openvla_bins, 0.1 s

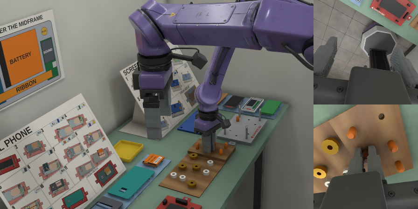R 182 152 1454, 7 90 43, 71 -35 61, 11. L 7 35 878, 7 90 43, 21 -43 88, 94. Base. Camera 803, -7 -90 -43

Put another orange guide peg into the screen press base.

128 124 126 128 128 128 0 128 128 128 128 128 128 255 128 128 128
